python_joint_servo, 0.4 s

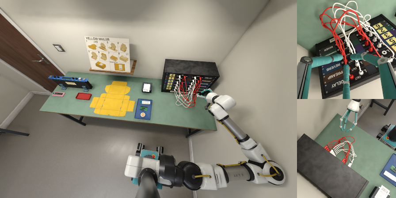R joints 95 83 -81 127 70 -64 8, 621 -376 1125, 68 11 -72, 53 61 59, 21, tips 0 -17 199, 15 9 200, -14 8 199. Torso joints 351. Base. Camera 74 0 1860, 50 9 -86, 16 -99 -1
arm.servo_j([1.652, 1.445, -1.410, 2.215, 1.230, -1.113, 0.146])
arm.gripper.move(0.021)
arm.move_thumb(0.000, -0.017, 0.199)
arm.move_index(0.015, 0.009, 0.200)
arm.move_middle(-0.014, 0.008, 0.199)
torso.move(0.351)
base.move(0.000, 0.000, 0.000)

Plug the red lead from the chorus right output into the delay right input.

arm.servo_j([1.662, 1.445, -1.401, 2.194, 1.285, -1.140, 0.114])
arm.move_thumb(0.000, -0.018, 0.199)
